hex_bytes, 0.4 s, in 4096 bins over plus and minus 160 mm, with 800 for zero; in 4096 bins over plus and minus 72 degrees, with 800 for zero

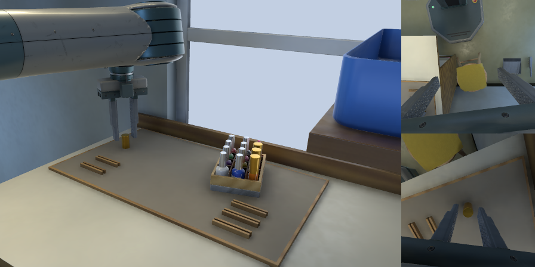R -208 370 922, 0 100 0, 87 0 50, 42. L -624 94 758, 0 100 0, -93 0 38, 128. Base. Camera 419, 1 36 93, 100 -3 0

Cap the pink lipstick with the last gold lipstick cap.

7F87FE820800800800AB6800800800800800800000800800800
